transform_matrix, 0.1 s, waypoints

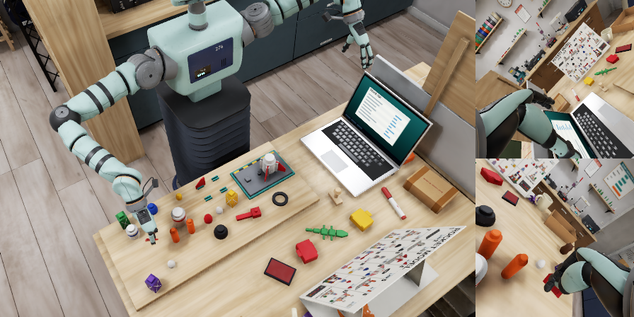R 472 -471 106, 7 0 -100, 99 -13 7, 0, tips 8 45 100, 15 23 96, 1 52 107. L 437 339 405, 0 0 -100, -100 0 0, 81, tips 13 10 103, 18 -89 104, 3 -90 105. Base. Camera 1097 -550 1254, -51 32 -80, 56 83 -2
right matrix: 0.126 0.990 0.067 0.472 0.992 -0.126 -0.004 -0.471 0.005 0.067 -0.998 0.106; gripper: 0.000; thumb: 0.008 0.045 0.100; index: 0.015 0.023 0.096; middle: 0.001 0.052 0.107
left matrix: 0.001 -1.000 -0.003 0.437 -1.000 -0.001 0.001 0.339 -0.001 0.003 -1.000 0.405; gripper: 0.081; thumb: 0.013 0.010 0.103; index: 0.018 -0.089 0.104; middle: 0.003 -0.090 0.105
base: 0.000 0.000 0.000

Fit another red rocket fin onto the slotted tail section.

right matrix: 0.296 0.953 0.061 0.476 0.955 -0.295 -0.023 -0.491 -0.004 0.065 -0.998 0.064; gripper: 0.001; thumb: 0.021 0.058 0.093; index: 0.014 0.018 0.092; middle: 0.005 0.028 0.092
left matrix: 0.001 -1.000 -0.001 0.437 -1.000 -0.001 0.000 0.339 0.000 0.001 -1.000 0.405
base: 0.000 0.001 -0.001
